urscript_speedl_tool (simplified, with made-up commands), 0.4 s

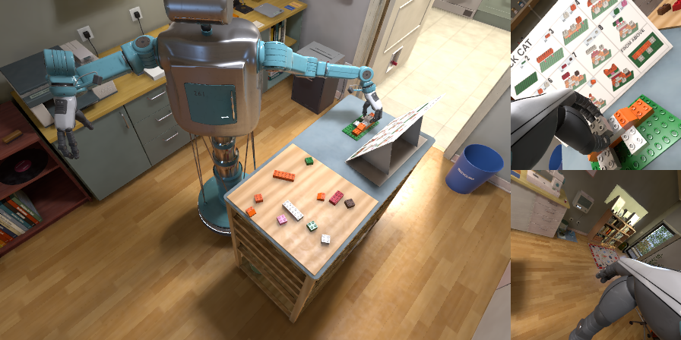R -528 657 615, 0 100 0, -8 0 -100, 96, tips 15 -12 123, 21 106 124, 4 106 125. L 562 1032 1110, 0 100 0, -66 0 75, 27, tips 15 -24 124, 24 -67 126, 7 -67 126. Base. Camera 1099, -1 80 61, 100 1 0

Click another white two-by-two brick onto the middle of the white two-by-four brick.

right: speedl(in_tool([0.000, 0.000, 0.000, 0.00, 0.00, 0.00]), a=5)
right: rq_move(0)
right: set_thumb([0.000, 0.000, 0.000])
right: set_index([0.000, 0.000, 0.000])
right: set_middle([0.000, 0.000, 0.000])
left: speedl(in_tool([0.001, 0.001, 0.009, 0.00, 0.00, 0.00]), a=5)
left: rq_move(222)
left: set_thumb([0.000, 0.000, 0.000])
left: set_index([0.000, 0.000, 0.000])
left: set_middle([0.000, 0.000, 0.000])
set_base([0.000, 0.000, 0.000])
